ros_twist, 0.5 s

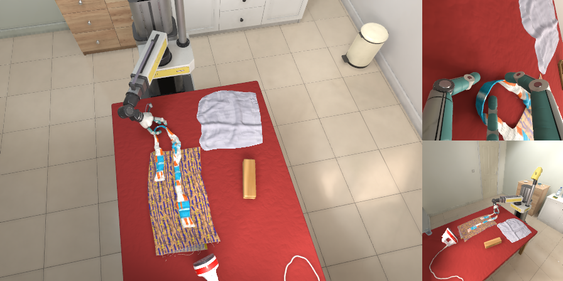R 521 -61 27, 7 66 -74, 90 27 33, 52, tips 0 -34 147, 29 17 147, -29 17 146. Camera 1444 39 1603, -44 10 -89, 20 98 1

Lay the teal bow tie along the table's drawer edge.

twist: {linear: {x: 0.000, y: -0.003, z: -0.004}, angular: {x: -0.03, y: 0.00, z: 0.00}}
gripper: {position: 0.033}
thumb: {thumb_x: 0.000, thumb_y: 0.020, thumb_z: 0.000}
index: {index_x: -0.016, index_y: -0.010, index_z: 0.000}
middle: {middle_x: 0.013, middle_y: -0.008, middle_z: 0.000}
